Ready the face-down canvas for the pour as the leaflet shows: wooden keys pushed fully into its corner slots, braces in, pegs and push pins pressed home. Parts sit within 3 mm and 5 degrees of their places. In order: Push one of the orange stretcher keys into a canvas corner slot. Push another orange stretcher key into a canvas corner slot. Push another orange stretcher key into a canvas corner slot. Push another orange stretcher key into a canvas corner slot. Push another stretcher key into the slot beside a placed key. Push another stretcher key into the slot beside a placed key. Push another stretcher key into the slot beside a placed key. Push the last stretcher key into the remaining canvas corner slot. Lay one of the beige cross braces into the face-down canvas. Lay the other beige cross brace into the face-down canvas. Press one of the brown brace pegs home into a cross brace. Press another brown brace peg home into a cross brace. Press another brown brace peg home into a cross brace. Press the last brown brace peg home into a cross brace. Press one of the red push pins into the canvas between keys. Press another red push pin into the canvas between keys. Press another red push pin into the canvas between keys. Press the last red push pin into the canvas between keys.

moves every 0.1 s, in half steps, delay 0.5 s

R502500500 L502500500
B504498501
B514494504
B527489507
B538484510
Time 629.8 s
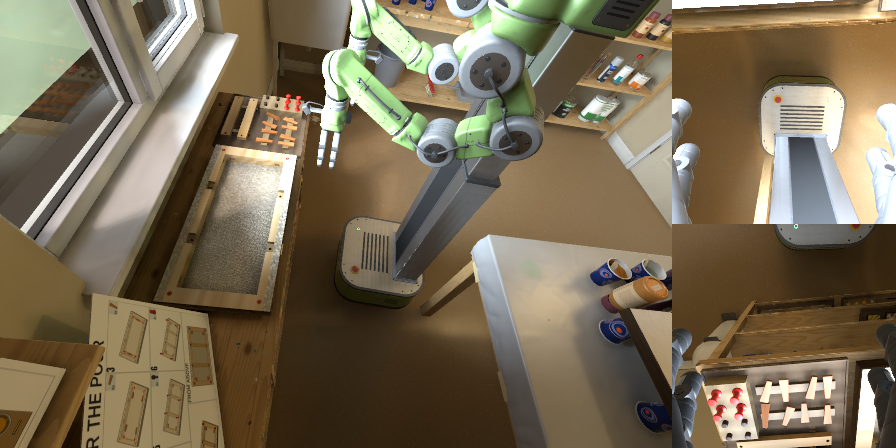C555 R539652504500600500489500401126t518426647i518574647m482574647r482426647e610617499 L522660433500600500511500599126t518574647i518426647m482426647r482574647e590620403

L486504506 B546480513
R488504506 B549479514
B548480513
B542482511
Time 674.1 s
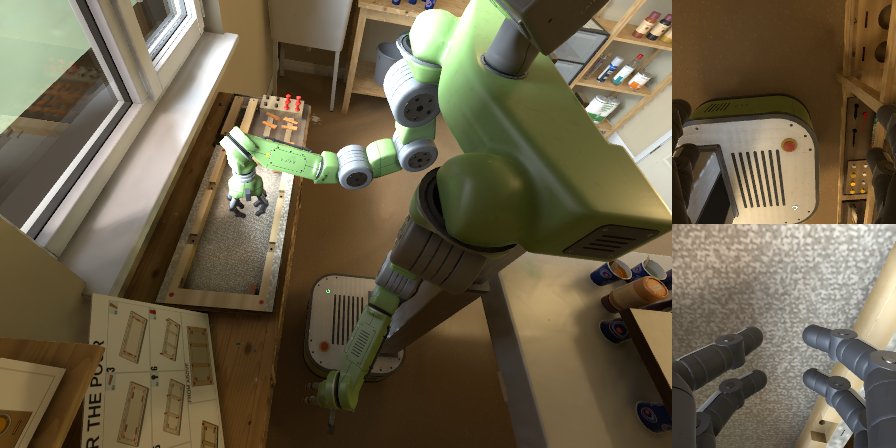C555 R466694398500600498596501528027t518478646i518521647m482522647r482479646e540649406 L539765271500600500401500515126t518574647i518426647m482426647r482574647e569665331

R511500610498506500500
R515500608496508500500
R517500608496508498500
R519502607498506498500
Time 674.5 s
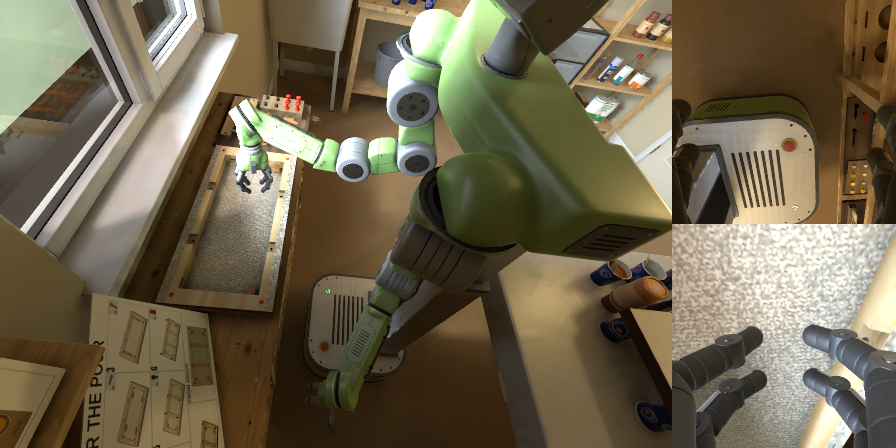C555 R467694425502600493597500522027t518478646i518521647m482522647r482479646e539647412 L539765271500600500401500515126t518574647i518426647m482426647r482574647e569665331

R519502607498506500500
R521502607496506500500
R523502605496506500500
R527502607498506500500
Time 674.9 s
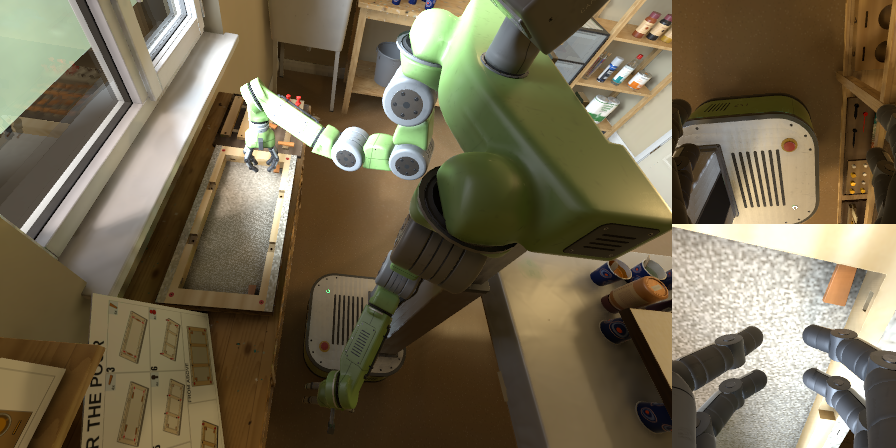C555 R469694446502599489598500518027t518478646i518521647m482522647r482479646e536644420 L539765271500600500401500515126t518574647i518426647m482426647r482574647e569665331

R529502605498506500500
R529504603496506500500
R531504603496506500500
R531504601498506500500
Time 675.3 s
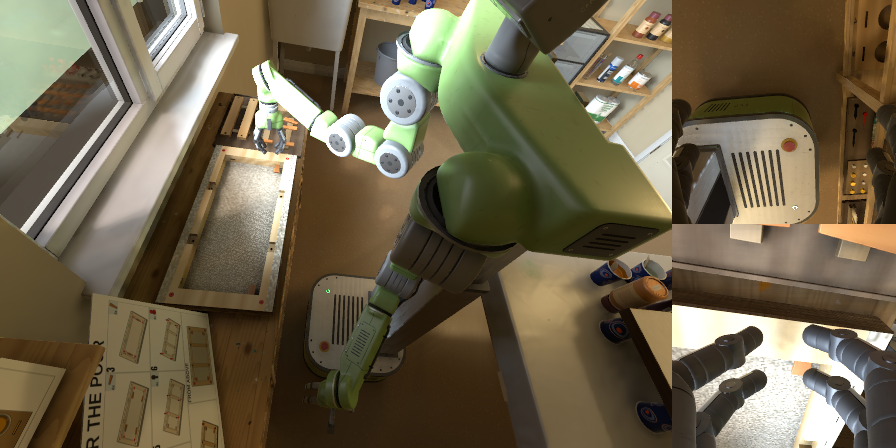C555 R474696472502599485599500513027t518478646i518521647m482522647r482479646e532640432 L539765271500600500401500515126t518574647i518426647m482426647r482574647e569665331

R531502591500506500500
R522500561500504500500
R513500534
R504498512502502500500
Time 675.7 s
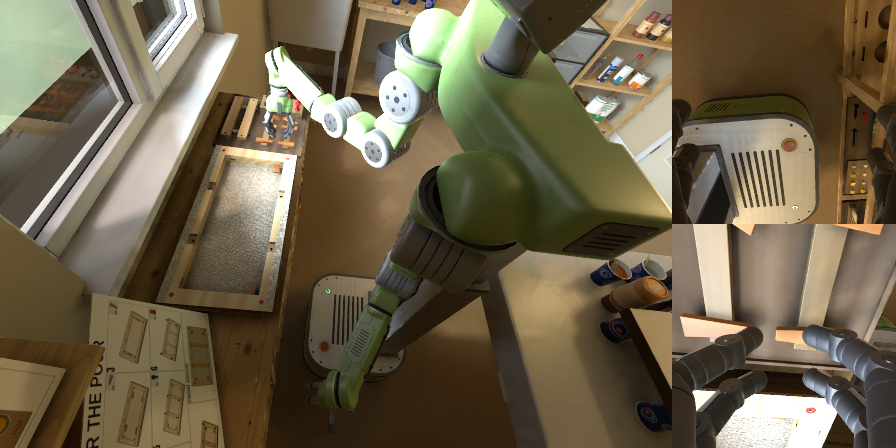C555 R480697493502598481600500509027t518478646i518521647m482522647r482479646e528635448 L539765271500600500401500515126t518574647i518426647m482426647r482574647e569665331

hold
hold
R502500498
hold
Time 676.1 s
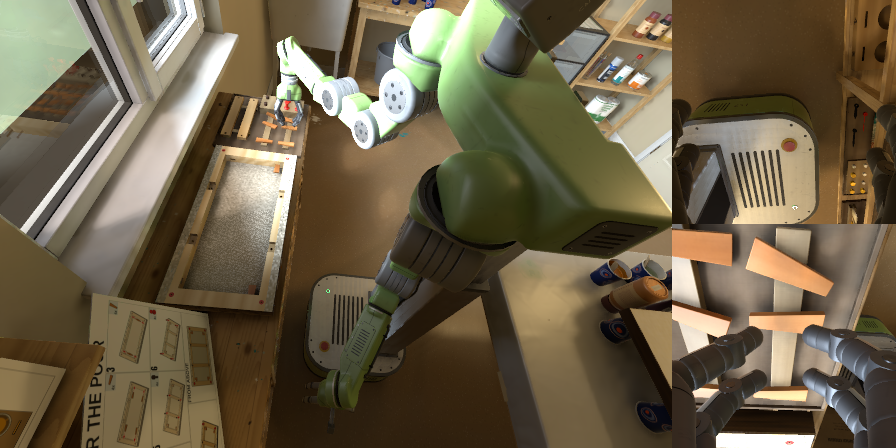C555 R485698510501598478600500505027t518478646i518521647m482522647r482479646e527630460 L539765271500600500401500515126t518574647i518426647m482426647r482574647e569665331

hold
hold
R500496496
hold
